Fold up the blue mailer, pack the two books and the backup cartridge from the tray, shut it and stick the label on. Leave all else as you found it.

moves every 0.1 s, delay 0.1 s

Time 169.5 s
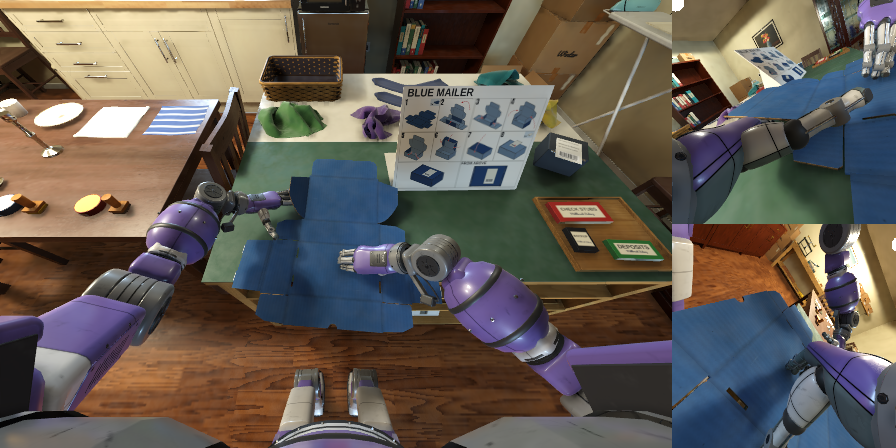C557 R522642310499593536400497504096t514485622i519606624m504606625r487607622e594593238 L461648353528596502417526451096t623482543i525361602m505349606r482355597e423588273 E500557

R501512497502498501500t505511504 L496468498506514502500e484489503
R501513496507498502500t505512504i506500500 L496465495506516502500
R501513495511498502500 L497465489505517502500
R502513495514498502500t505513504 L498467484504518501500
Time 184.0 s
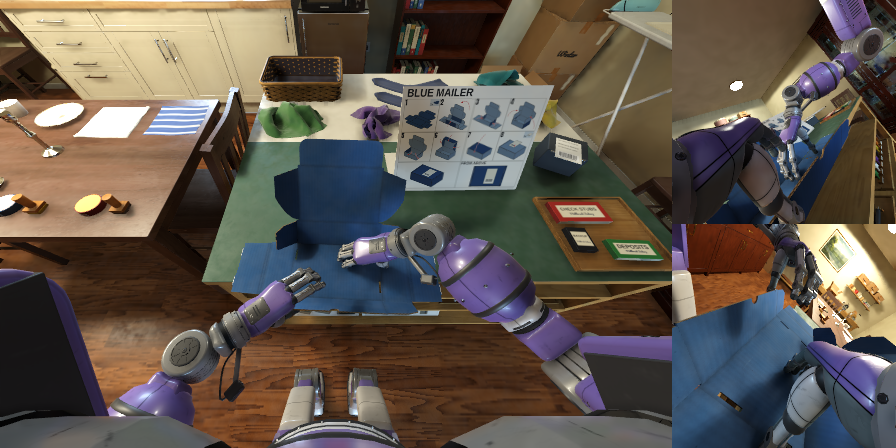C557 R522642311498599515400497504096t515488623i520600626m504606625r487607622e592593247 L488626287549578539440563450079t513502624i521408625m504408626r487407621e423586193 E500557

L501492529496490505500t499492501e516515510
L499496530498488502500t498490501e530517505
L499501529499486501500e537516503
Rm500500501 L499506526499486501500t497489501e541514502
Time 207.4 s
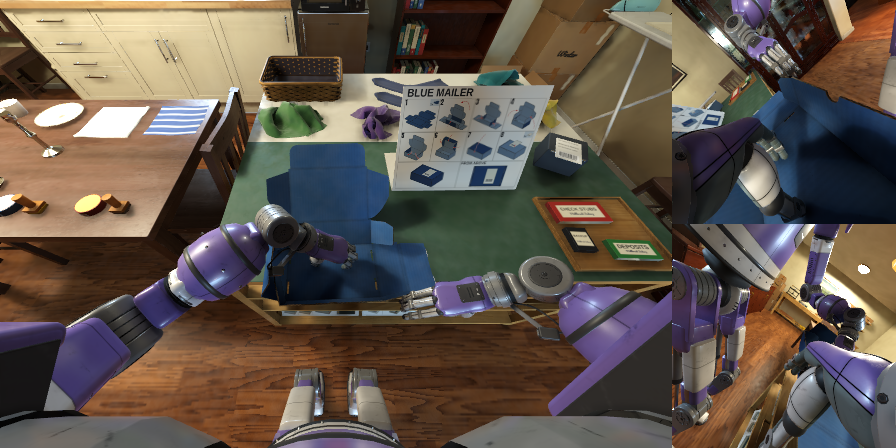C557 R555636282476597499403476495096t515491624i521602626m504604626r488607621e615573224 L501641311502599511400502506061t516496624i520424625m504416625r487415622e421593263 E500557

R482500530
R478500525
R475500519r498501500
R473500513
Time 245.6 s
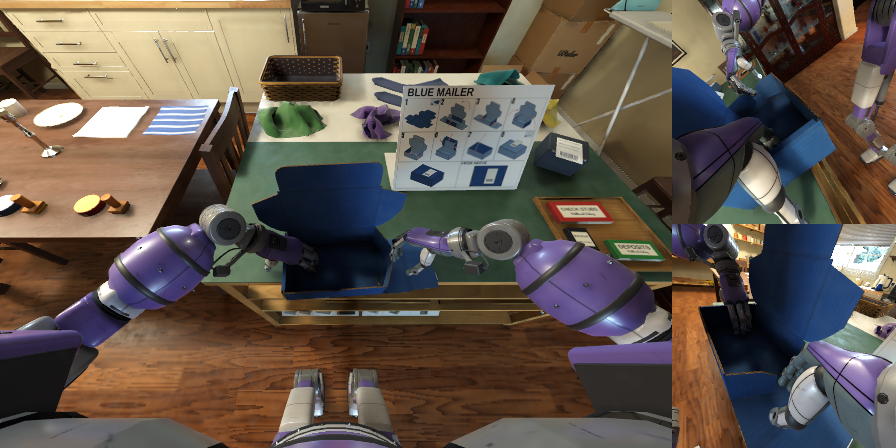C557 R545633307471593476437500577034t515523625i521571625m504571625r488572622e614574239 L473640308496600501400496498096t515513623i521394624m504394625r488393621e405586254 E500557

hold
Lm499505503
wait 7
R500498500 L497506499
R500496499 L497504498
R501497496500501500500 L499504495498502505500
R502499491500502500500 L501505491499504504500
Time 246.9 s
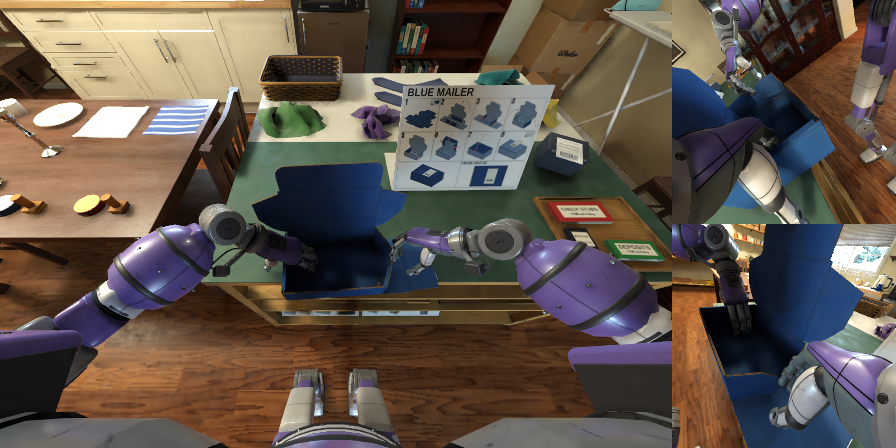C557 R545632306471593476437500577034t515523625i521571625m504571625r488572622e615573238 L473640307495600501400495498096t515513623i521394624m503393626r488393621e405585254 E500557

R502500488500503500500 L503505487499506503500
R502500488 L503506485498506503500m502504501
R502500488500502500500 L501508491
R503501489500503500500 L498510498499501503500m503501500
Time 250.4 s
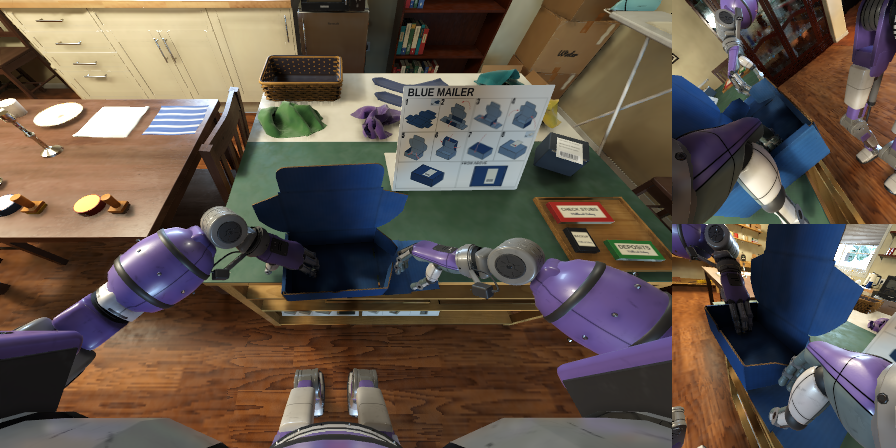C557 R547633298470593478442500581034t515523625i521571625m504571625r488572622e618568232 L474640305495600502400495503096t515513623i521394624m504394625r488393621e405585253 E500557

Lm502493500
hold
hold
hold
Lm502492499
hold
hold
hold
hold
R501500500
hold
hold
hold
hold
Lm502493500
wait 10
Lm502493501
hold
hold
Lm502492500
hold
hold
hold
hold
hold
Lm502491499
hold
hold
hold
hold
hold
Lm501494499
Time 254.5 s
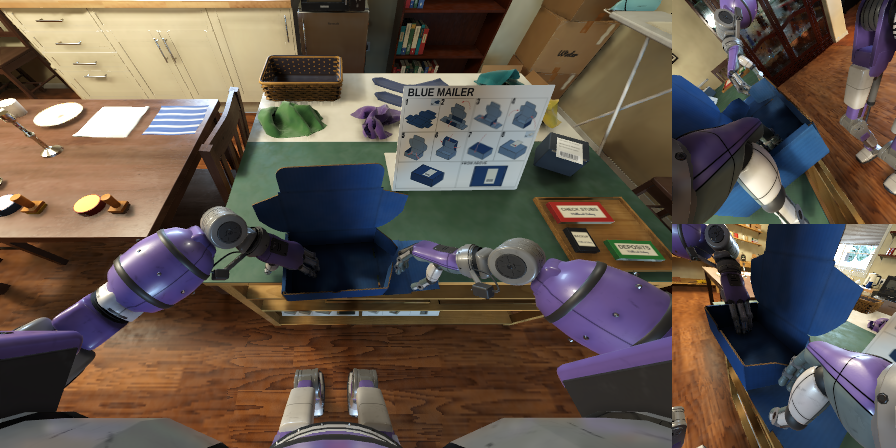C557 R547633298470593478442500581034t515523625i521571625m504571625r488572622e618568232 L474640305495600502400495503096t515513623i521394624m504391625r488393621e405585253 E500557

hold
Lm501495500
hold
Lm502497501
hold
Lm501498501
Lm501499501
Lm501499502
Lm501500502
hold
Lm501500502
R502504504 Lm501501502
R504510510
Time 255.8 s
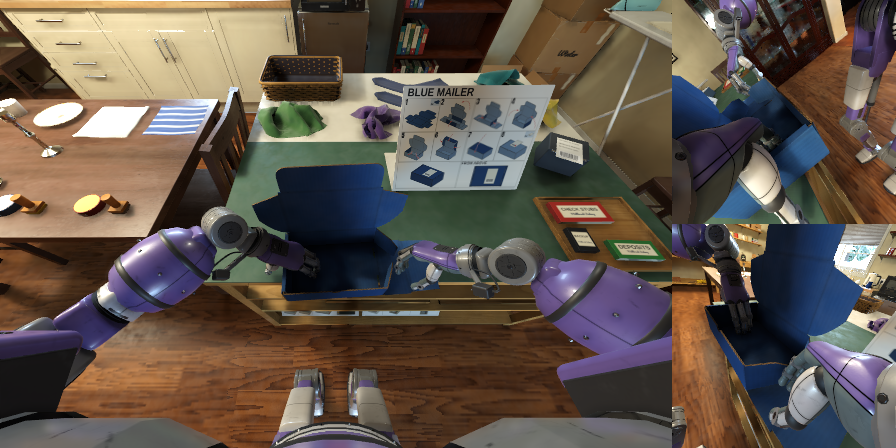C557 R547633298470593478442500581034t515523625i521571625m504571625r488572622e618568232 L475640305495600502400495503096t515513623i521394624m504392625r488393621e405585253 E500557

R505514511 L499508497
R504515508 L499506497
R502512501 L499505497m501502501
R500506495 L499506496
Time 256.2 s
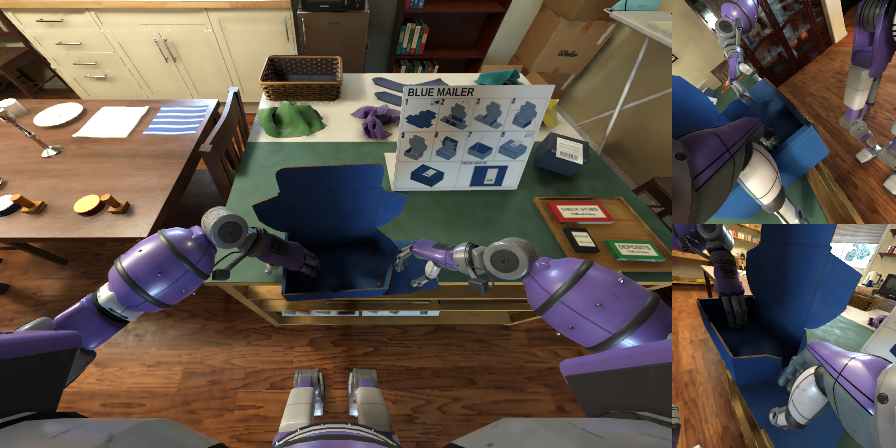C557 R549639302469593478441500581034t515523625i521571625m504571625r488572622e615572234 L474640304495600501400495503096t515513623i521394624m504392626r488393621e405585253 E500557

R500503490 L499506495
R501502489 L499506494m502503501
R500502488r499499500 L499506494
R500502488 L499506494m504503501
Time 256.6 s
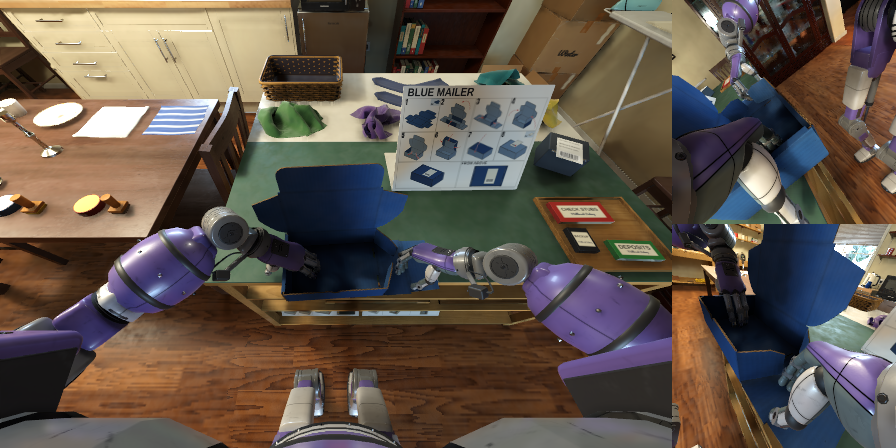C557 R549639299469593479442499581034t515523625i521571625m504571625r488573622e617570231 L475640304494600501400494503096t515513623i521394624m502392625r488393621e405585253 E500557

R500496489r499498500 Lm504503502
R500484494r500498500 L498508498m504504502
R499479499 L498509499
R500488500
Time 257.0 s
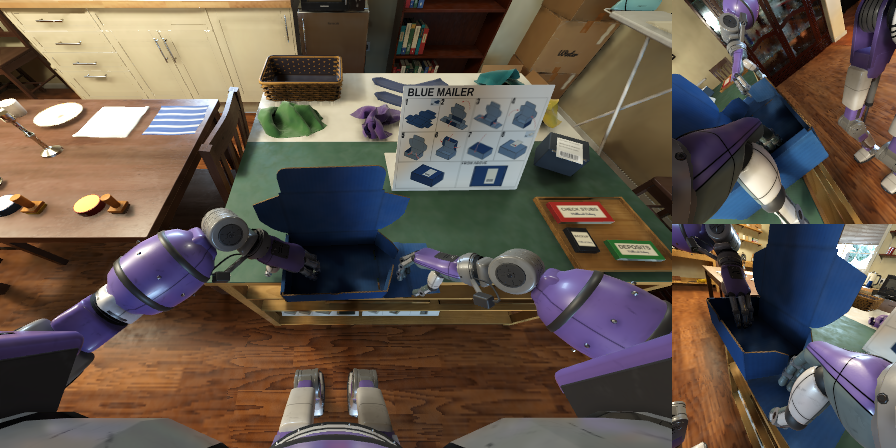C557 R549635296470593479442499581034t515523625i521571625m504571625r487571622e619565231 L475640304494600502400494503096t515513623i521394624m504392625r488393621e405585253 E500557

Lm502505502
Rr500501500 L498508497
hold
hold
hold
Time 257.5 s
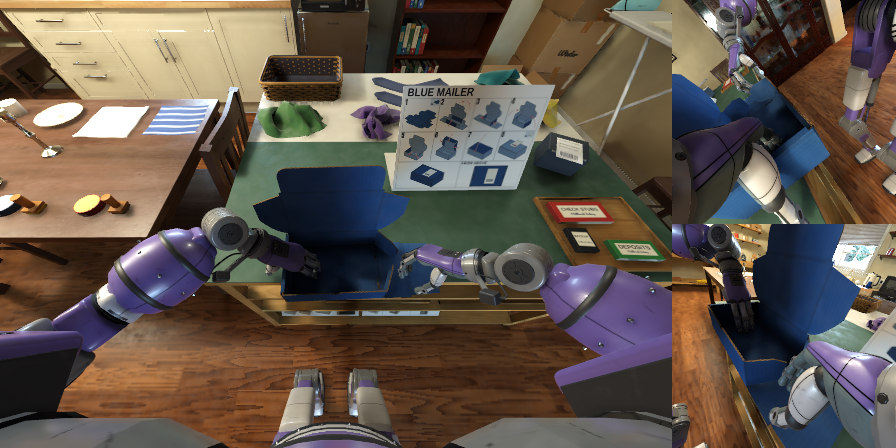C557 R549633296469593478442500581034t515523625i521571625m504571625r487572622e620565231 L475640304495600501400495504096t515512623i521394624m504393625r488393621e405585253 E500557

Lm501505502
Lm501506502
hold
hold
hold
hold
hold
Lm501506502
hold
hold
hold
Lm501507502
Lm501507503
hold
hold
hold
hold
hold
hold
Lm500507502
hold
hold
hold
hold
hold
hold
hold
Lm501506501
hold
hold
hold
hold
hold
Lm502507503
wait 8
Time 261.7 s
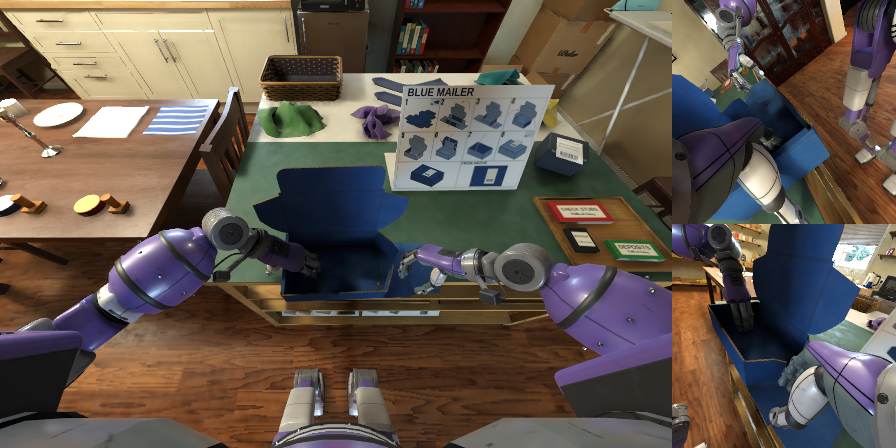C557 R549633296469593478442500581034t515523625i521571625m504571625r487572622e620565231 L475640304495600501400495504096t515512623i521394624m504394626r488393621e405585253 E500557

Lm501507502
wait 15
Lm500507502
Lm500507503
hold
hold
hold
Lm501507502
hold
hold
R502501509500499500500
R504501519500497500500
R504500524500495500500
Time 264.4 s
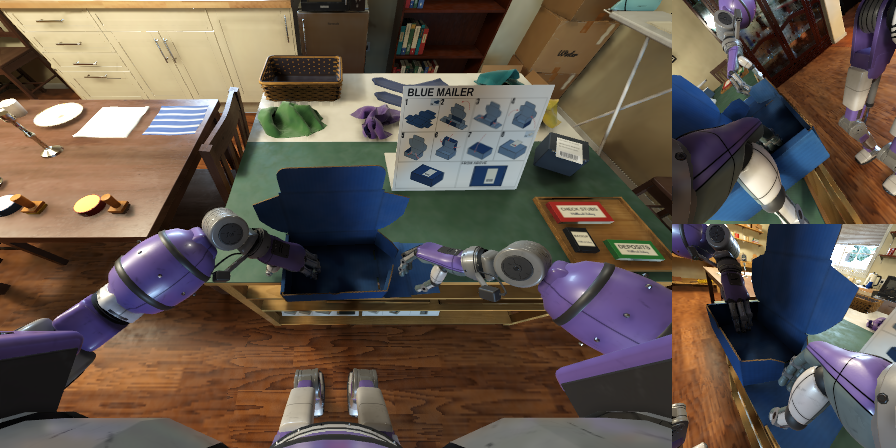C557 R550633300470593478440500580034t515523625i521571625m504571625r487572622e619567233 L475640304495600501400495504096t515512623i521394624m504394626r488393621e405585253 E500557

R504499525500495500500
R500499522500497500500 Lm501506501
R495500518500498500500
R495500511
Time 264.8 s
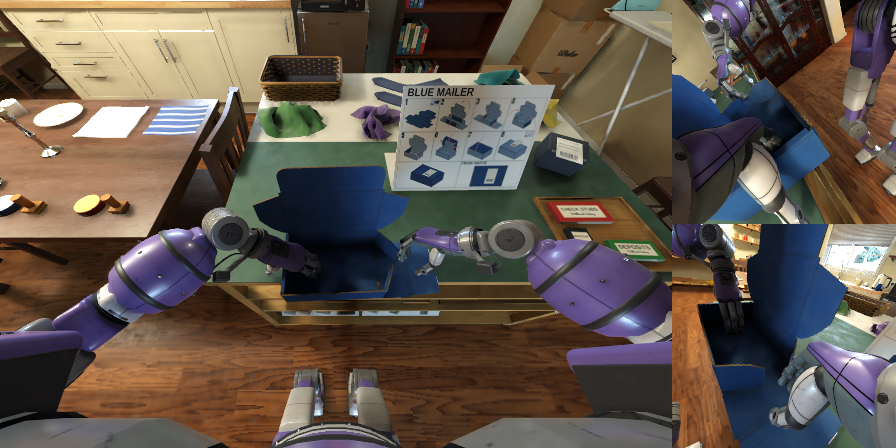C557 R550633309471593476435500576032t515523625i521569625m504571625r487572622e615572240 L475640304495600501400495504096t515512623i521394624m503394625r488393621e405585253 E500557

R497500505
Ri501504501
R499500501
Ri501506501
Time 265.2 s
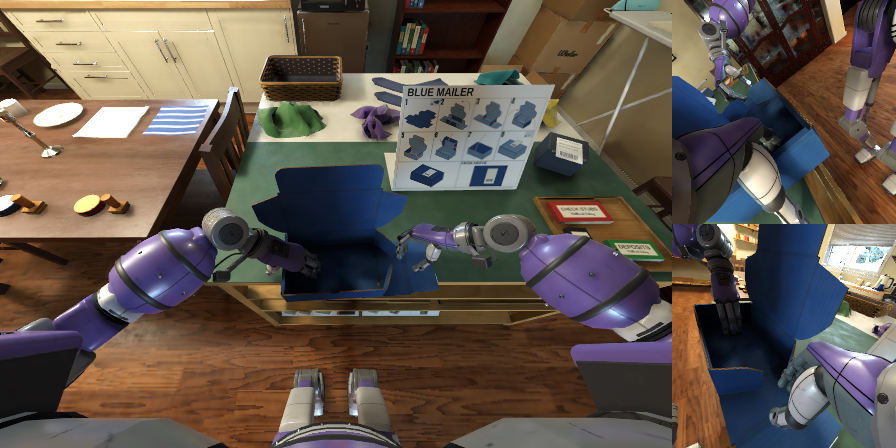C557 R549633309471593476435500576032t515523625i521568625m504571625r487572622e614573241 L475640304495600501400495504096t515512623i521394624m503394625r488393621e405585253 E500557

Lm502506502
Ri500506500
hold
Ri500505500 Lm503505503
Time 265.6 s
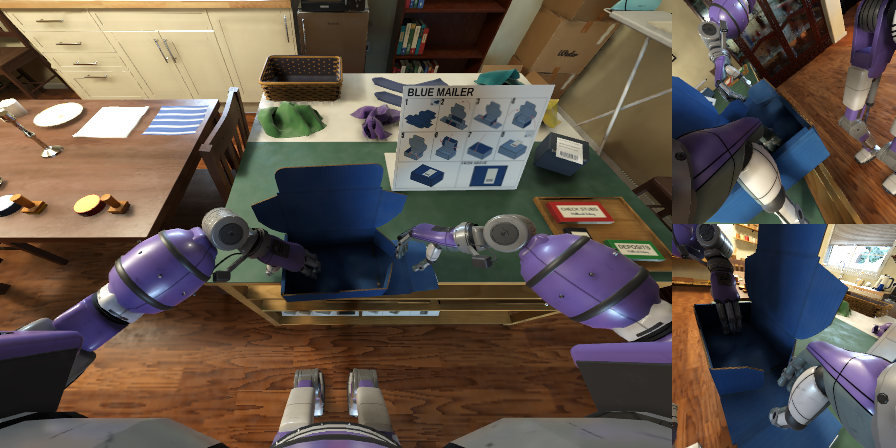C557 R549633309471593476436500576033t515523625i521571625m504571625r487572622e614573241 L475640304495600502400495503096t515512623i521394624m503394625r488393621e405585253 E500557

Ri500505500
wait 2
R489501500500506500500t500496500i500508501m500504500r500503500
R478501499500512500500t500491500i500515500m500509500r500509500
R471501498500514500500t500486500i500523499m500514500r500513500
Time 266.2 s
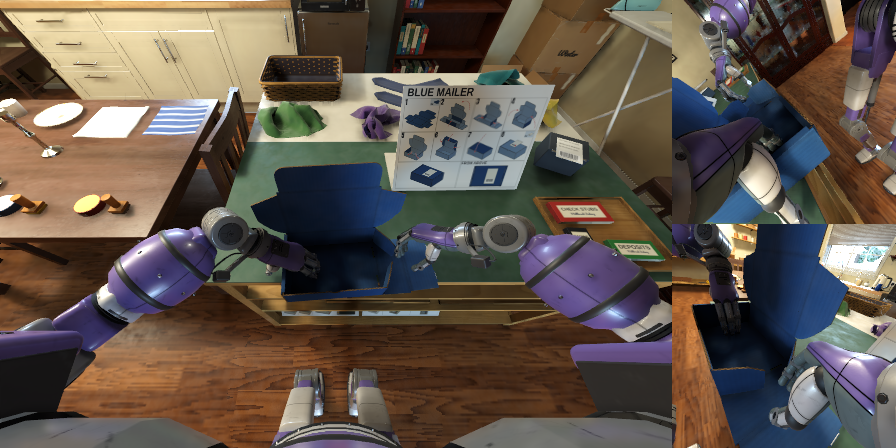C557 R546633309470593477440500580037t515521625i521572625m504573625r487574622e613574239 L475640304495600502400495503096t515512623i521394624m504395626r488393621e404585253 E500557

R469500498500515500500t500483500i500529498m500517500r500515500
R469499499500515500500t500482500i500531496m500518500r500517500 Lm503503501
R471499499500514500500t500484500i500529494m500515500r500516500
R473499499500515500500i500521494 Lm504502501
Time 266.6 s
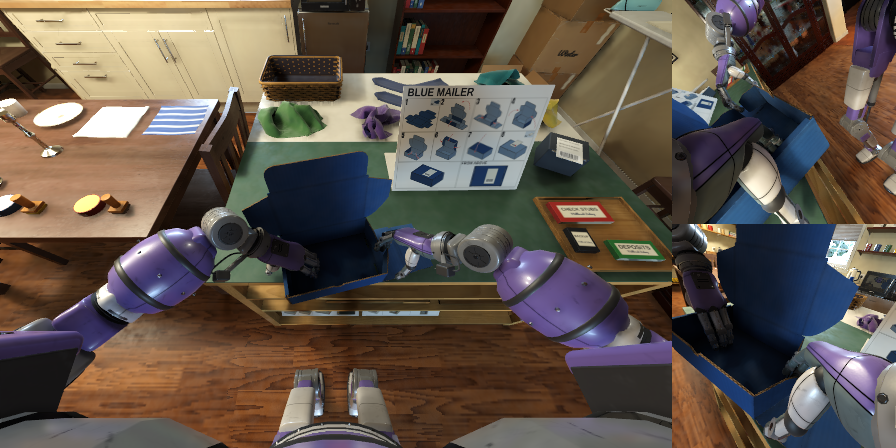C557 R533633309466593484460500592088t515498625i521607623m503595626r487596622e606583236 L475640304495600502400495503096t515512623i521394624m503396626r488393621e405585253 E500557

R475499499500514500500i500509497m501506500
R478499500501509500500i499501499m502505499 Lm505501501
R480499500m502505499
R484499501i498495502m503506499 Lm505500501
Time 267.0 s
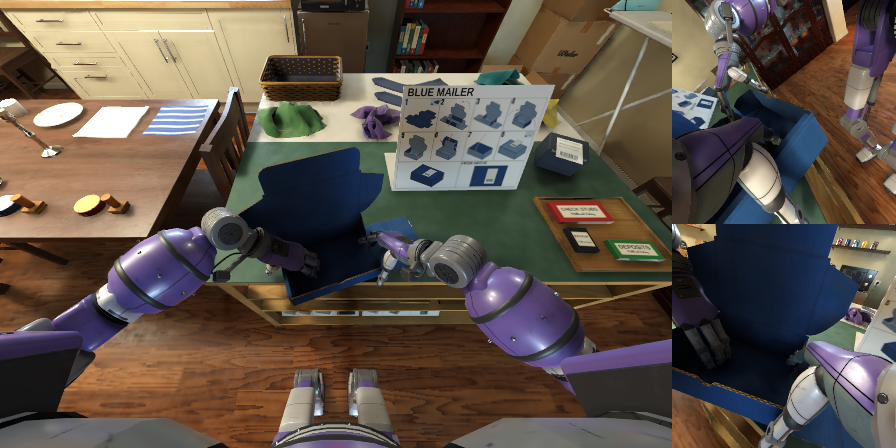C557 R523634308464593489472500596096t515494625i522612621m503597625r487601622e596591233 L475640304495600502400495503096t515512623i521394624m503395625r488393621e405585253 E500557

R487498501i498494502m503506499 Lm506500501
R490499501i498492503m503506500
R493500500i499500500m501501500r500499500
R495500500t500509502i500497501m499495500r500498500 Lm505500502
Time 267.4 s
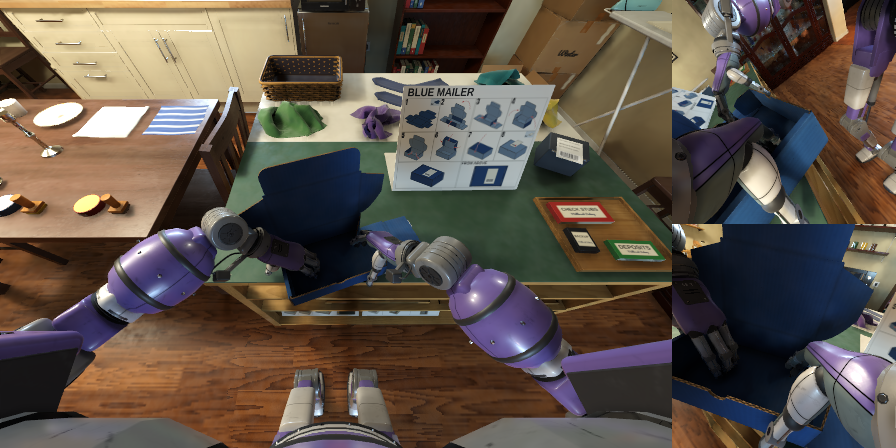C557 R519633308464593490472500596096t515493625i520605624m505602625r487601622e593594233 L475640304495600502400494503096t515512623i521394624m504395625r488393621e405585253 E500557

R496500500t500518503i500492502m499491500
Rt501525503i500488503m499491500
Rt501519502 Lm504499501
Rt502511499i500496502m500496500r500496500 Lm504499501
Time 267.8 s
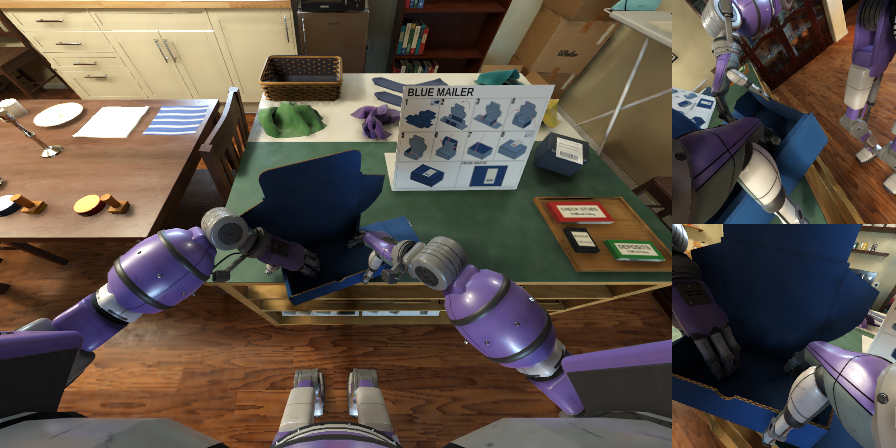C557 R518633308464593490472500596074t513507627i520597626m504593625r487599622e592594233 L475640304495600502400495503096t515512623i521394624m505395626r488393621e404585253 E500557

Rt502501499i500501501r500495500
Rt502497499i501503500m500501500 Lm503499501
Rt501496499m500501500r500497500
Rt501496499i500503499
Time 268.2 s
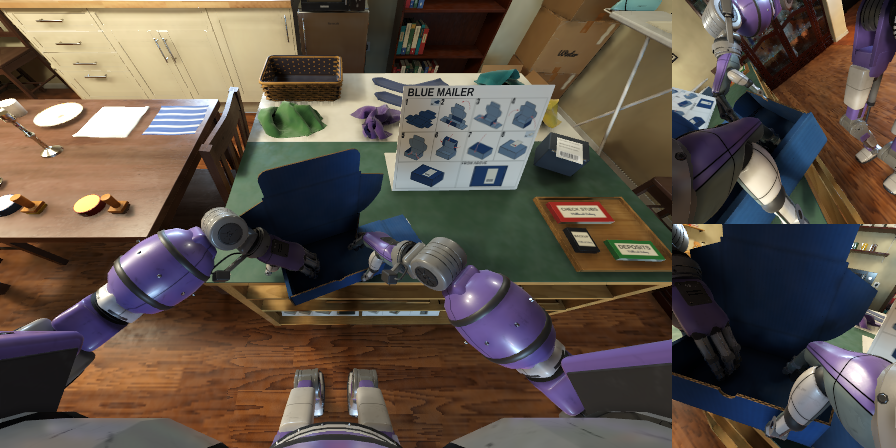C557 R518633308464593490472500596072t514507626i521597627m504590625r487594622e592594233 L475640304495600502400495503096t515512623i521394624m505394625r488393621e405585253 E500557

Rt501494499i500503499m500508500r500503500
Rt500491499i500502499m500509500r500508500
Rt500489499i500504498m500511500 Lm502499501
Rm500508499
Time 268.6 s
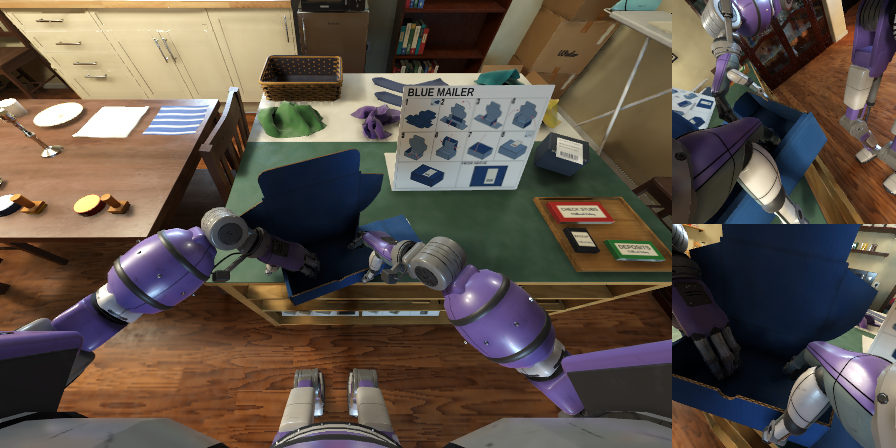C557 R518633308464593490472500596083t515499625i521597627m504597625r487599622e592594233 L475640304495600502400495503096t515512623i521394624m505394625r488393621e405585253 E500557

hold
Rt500499500m500503500
Lm502499501
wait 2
Rm500499500
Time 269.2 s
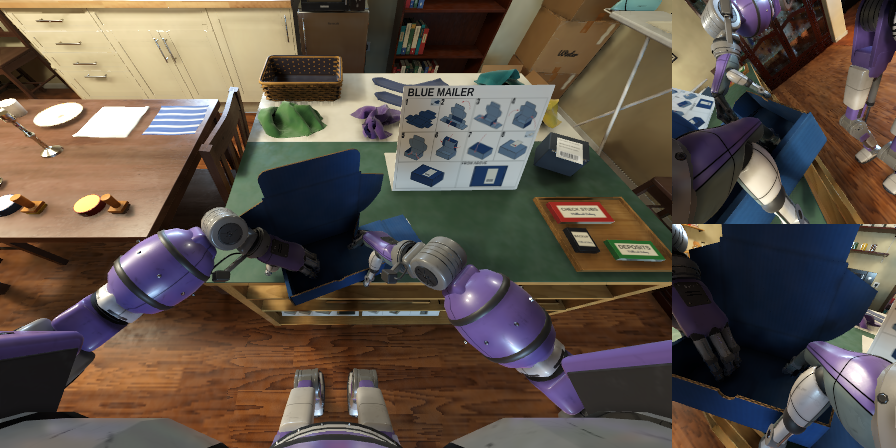C557 R518633308464593490472500596092t515493624i520597627m504603625r487601622e592594233 L475640304495600502400495503096t515512623i521394624m504394625r488393621e405585253 E500557

R501490500500498499500t500495499i501509498m500505500r500506500
R503472500500494498500m500506500
R507463501501489497500m501506500
R512470502502486497500m501504499 Lm502499501
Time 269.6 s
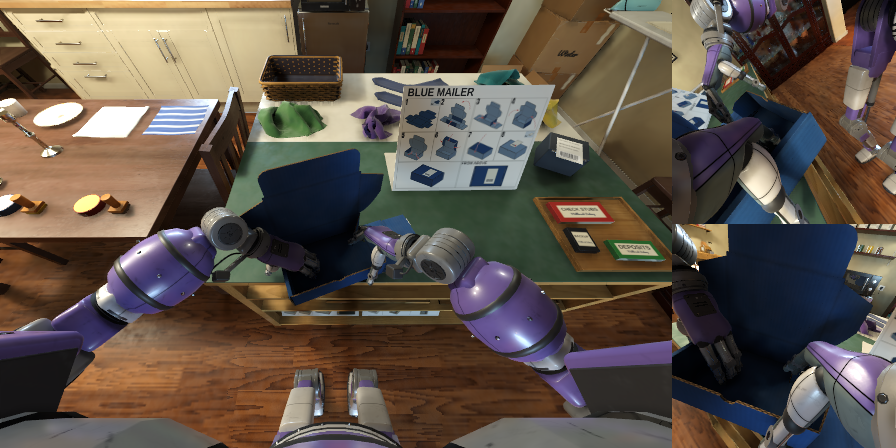C557 R520624308467594488465500594096t515489623i521603625m504609625r487607622e596591238 L475640304495600502400495503096t515512623i521394624m504394625r488393621e405585253 E500557

R516481502503483497500m500499500
R519493502503481497500i500502499m500497500
R520500502502481497500
R521501502503481497500
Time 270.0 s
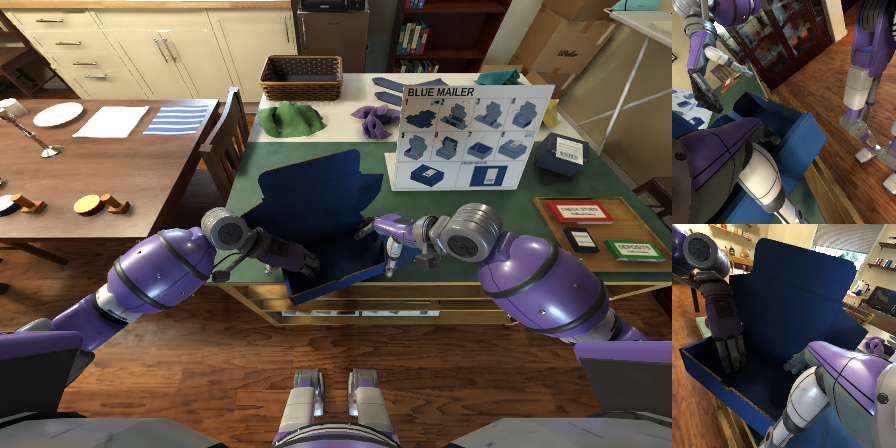C557 R527620309476596484442499581096t515488623i521602625m504607625r487607622e606582244 L475640304495600502400495503096t515513623i521394624m504394625r488393621e405585253 E500557

R521501502503481497500
R521502501503481497500
R521502501503481497500
R522503500504482497500
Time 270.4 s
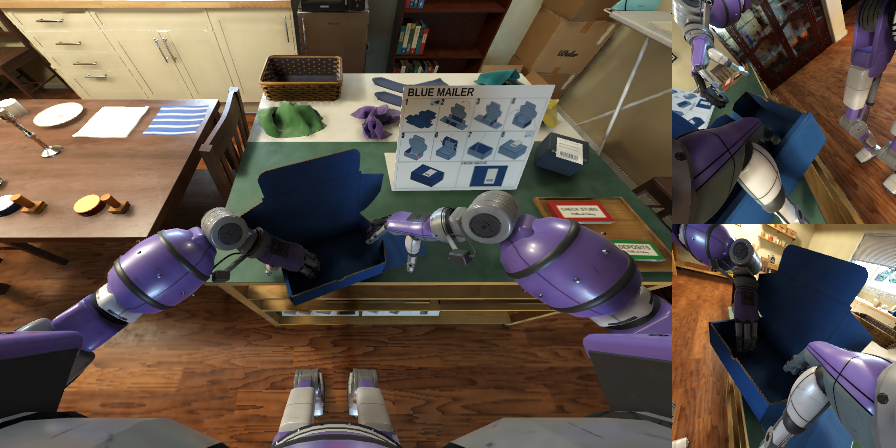C557 R537620309485597483421498562096t515488623i521602626m504607625r487607622e612574247 L475640304495600502400495503096t515513623i521394624m504394625r488393621e405585253 E500557

R526507497506483499500
R532512493510486503500
R536516489513490507500
R537518486515495511500
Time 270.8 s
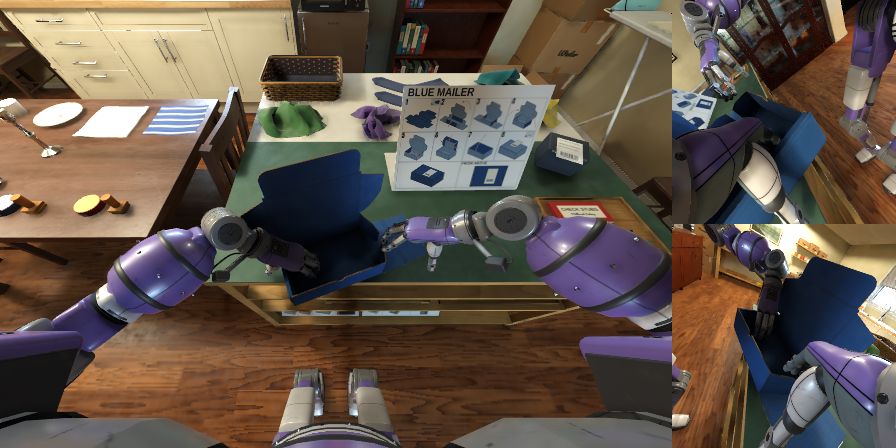C557 R549625306484599494411488543096t515488623i521601626m504607625r487607622e619566241 L475640304495600502400495503096t515513623i521394624m504394625r488393621e405585253 E500557

R536522485515498512500
R533527486514499511500
R522531489510500508500
R503531494505500503500
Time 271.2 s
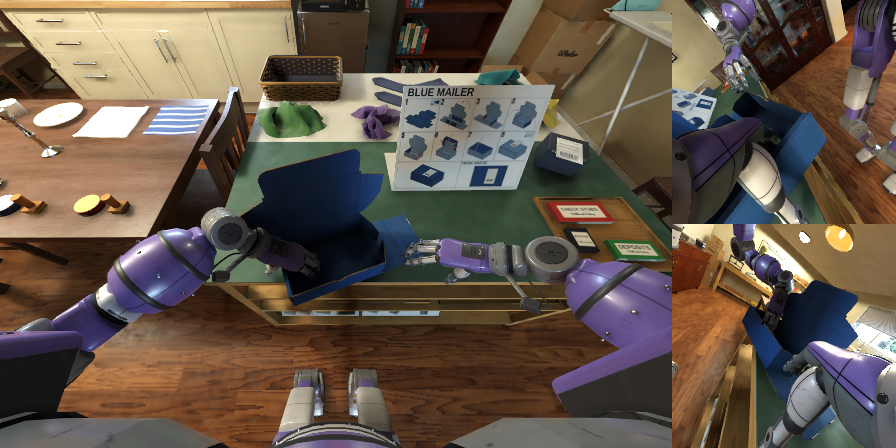C557 R562635301469594512413467537096t515488623i521601626m504607625r487607622e619566227 L475640304495600502400495503096t515513623i521394624m504394625r488393621e404585253 E500557

R488522498
R482503500
R484486499500500501500
R489474499501500502500
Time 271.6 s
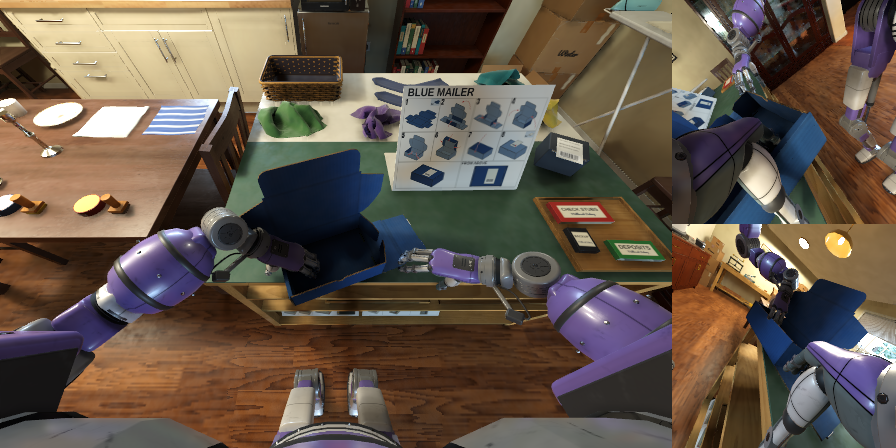C557 R556638301468594514414465537096t515488623i521601626m504607625r487607622e617570226 L475640304495600502400495503096t515513623i521394624m504393625r488393621e405585253 E500557

R491469499501500503500
R489469499501500504500 Lm502499501
R483472499502500506500
R478477498503500508500
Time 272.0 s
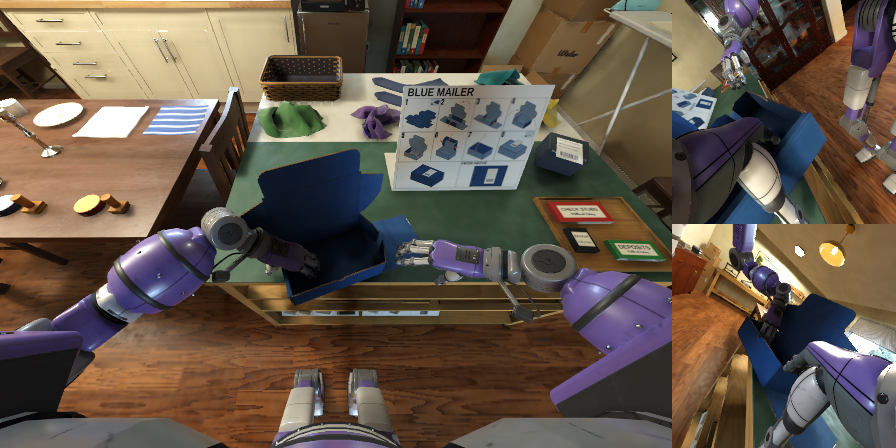C557 R551625300463592516416460536096t515488623i521601626m504607625r487607622e620564225 L475640304495600502400495503096t515513623i521394624m504394625r488393621e405585253 E500557

R473482497504500509500
R470490497503500508500e492514497
R469498497503499508500e488519498
R471505498504500509500
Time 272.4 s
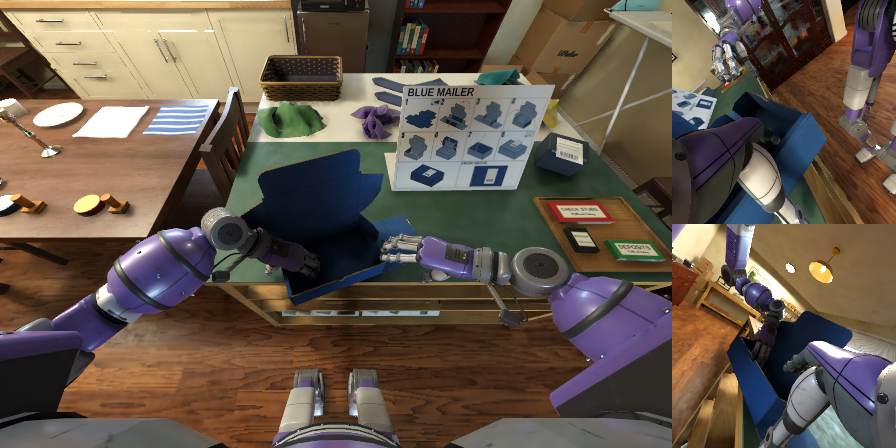C557 R538620299453586520421448534096t515488623i521601626m504607625r487607622e616570224 L475640304495600502400495503096t515513623i521394624m504393625r488393621e405585253 E500557

R478507498503500507500
R489505498
hold
Lm502499502
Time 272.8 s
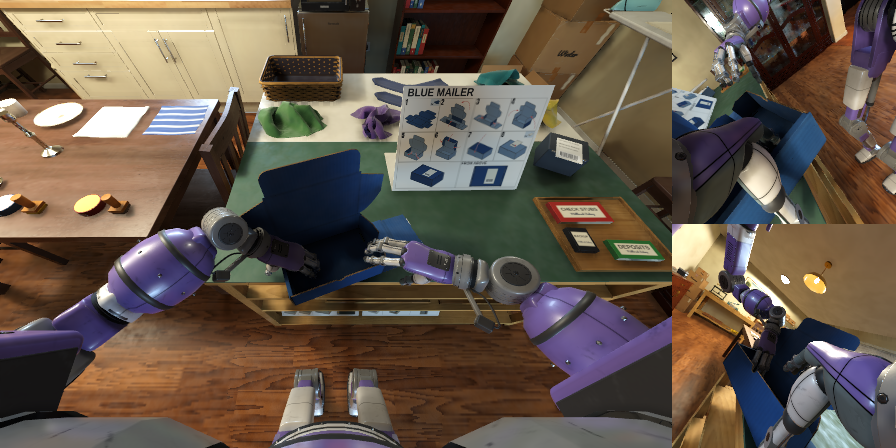C557 R532622299447582522424443532096t515488623i521601626m504607625r487607622e612576222 L475640304495600502400495503096t515513623i521394624m504394626r488393621e405585253 E500557

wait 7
Lm502498500
hold
R506499501501501502500
R522494502503504506500
R538493501504507510500
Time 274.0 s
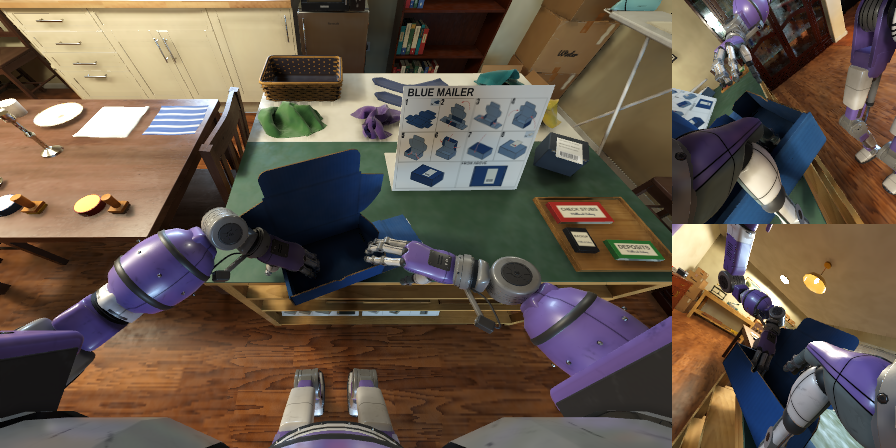C557 R534621299446581524426441532096t515488623i521601626m504607625r487607622e611576219 L475640304495600502400495503096t515513623i521394624m504393625r488393621e405585253 E500557

R544501500506506513500
R541512499507504515500
R530524499508502515500e474525498
R518532498508501514500
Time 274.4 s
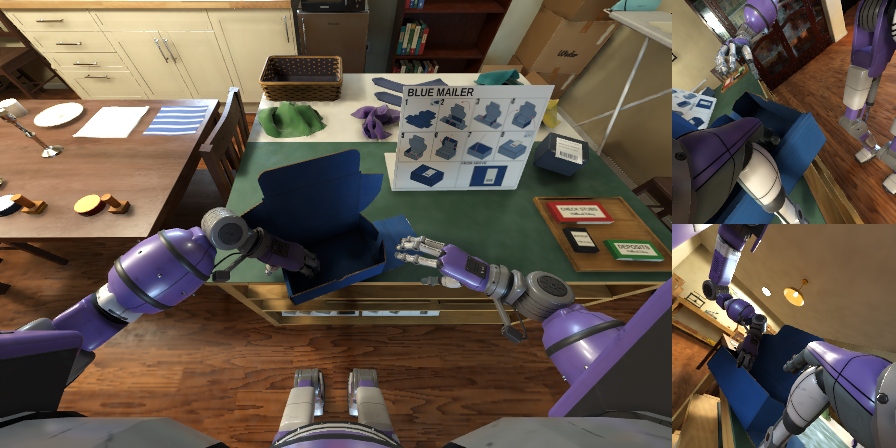C557 R550622299434566535441425531096t515488623i521601626m504607625r487607622e601583211 L475640304495600502400495503096t515513623i521394624m504393625r488393621e405585253 E500557

R502535498506500511500
R487530498504500507500
R476517498501500504500 Lm502499502
R472503498500499501500
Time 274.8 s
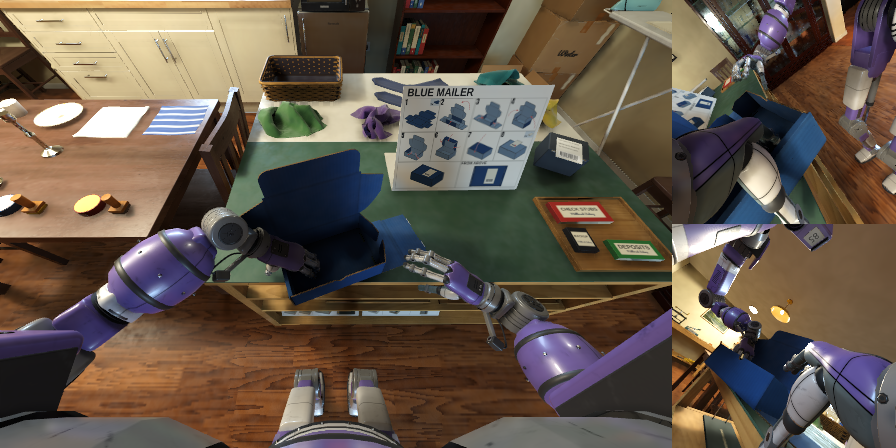C557 R549635298425553540453415525096t515488623i521601626m504607625r487607622e591593215 L475640304495600502400495503096t515513623i521394624m504393625r488393621e405585253 E500557

R478490499500498499500
R485481499500496499500e509494497
R489475499500492500500
R489474501500488500500
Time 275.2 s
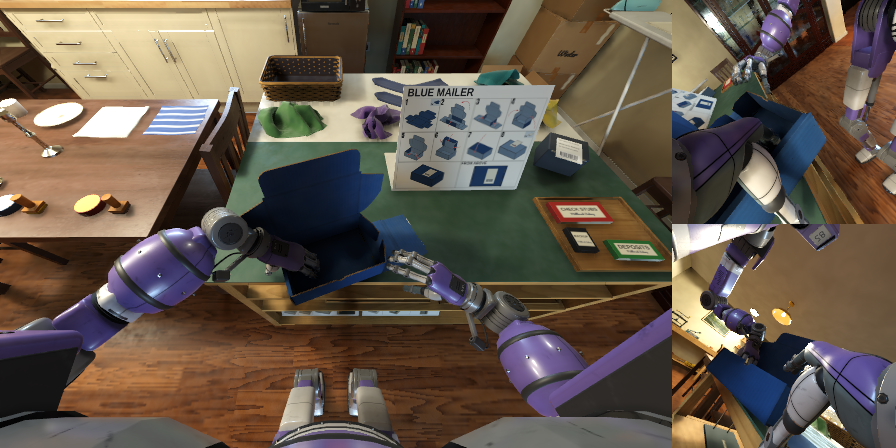C557 R540630298424553537452415523096t515488623i521601626m504607625r487607622e593591214 L475640304495600502400495503096t515513623i521394624m504394626r488393621e405585253 E500557

R486476506500485500500
R483482511499484500500
R482486515499484499500
R483492515500485499500
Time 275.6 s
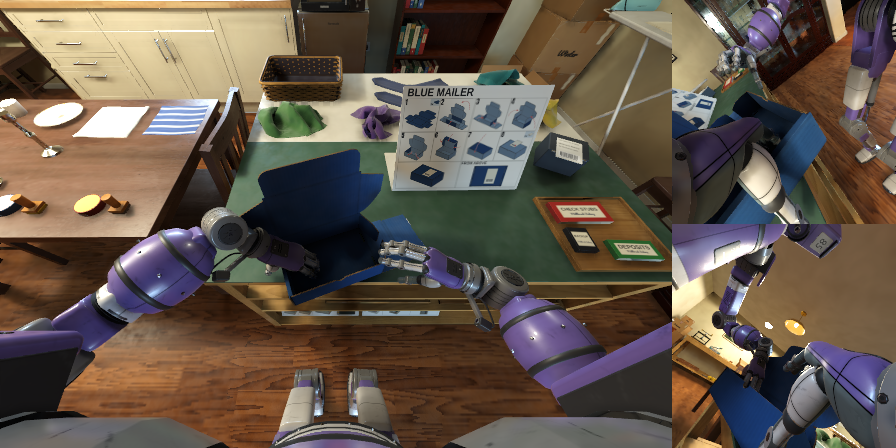C557 R534620300418554519448416512096t515488623i521601626m504607625r487607622e597591226 L475640304495600502400495503096t515513623i521394624m504394626r488393621e405585253 E500557

R488495512500486502500
R492496508500487507500
R498497506500491512500 Lm502498500
R501497505501495514500
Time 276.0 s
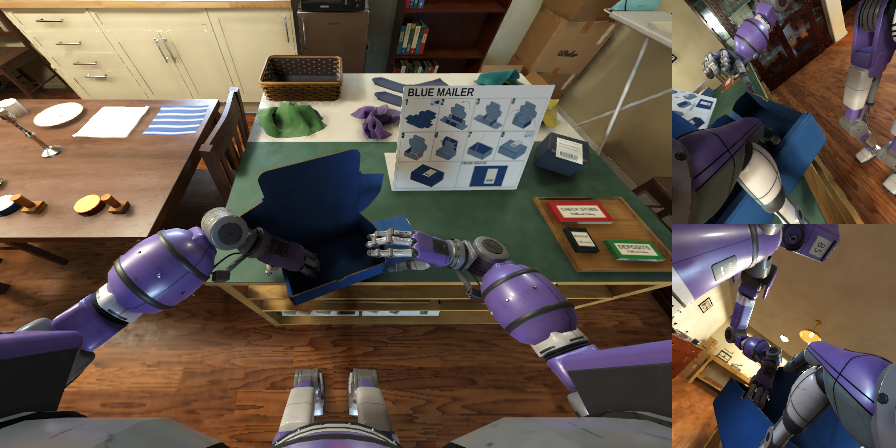C557 R529618304413548502452413502096t515488623i521601626m504607625r487607622e592594239 L475640304495600502400495503096t515513623i521394624m504394626r488393621e405585253 E500557

R502499503500498509500
hold
hold
hold
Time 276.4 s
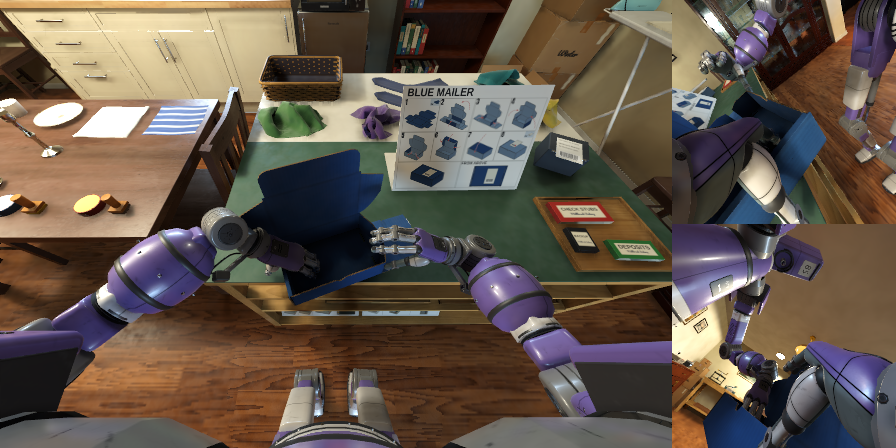C557 R530617305408539500461408500096t516487623i521601626m504607625r487607622e590595241 L474640304495600502400494503096t515513623i521394624m504393625r488393621e405585253 E500557

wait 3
Rt498502501 Lm502499502
hold
Rt498503501
hold
hold
Rt497502501
hold
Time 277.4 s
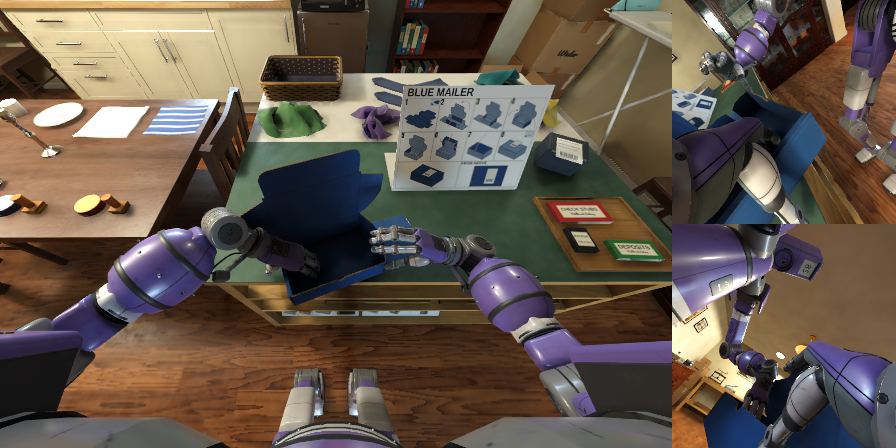C557 R530617305408539500461408500096t516487623i521601626m504607625r487607622e590595241 L475640304495600502400495503096t515513623i521394624m504394626r488393621e405585253 E500557

hold
hold
Lm502498501
Rt497503501
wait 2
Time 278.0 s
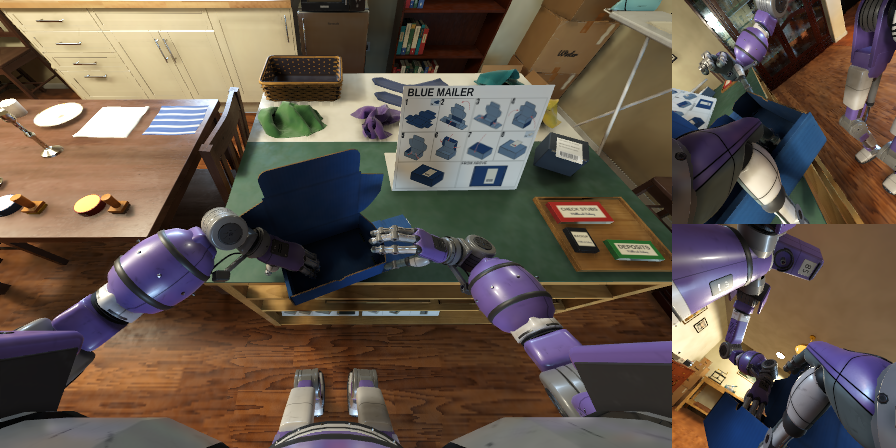C557 R530617305408539500461408501096t515487623i521601626m504607625r487607622e590595241 L475640304495600502400495503096t515513623i521394624m504394626r488393621e405585253 E500557

hold
Rt497504501
Lm502498500
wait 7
Lm502499501
Lm502499502
hold
hold
hold
hold
hold
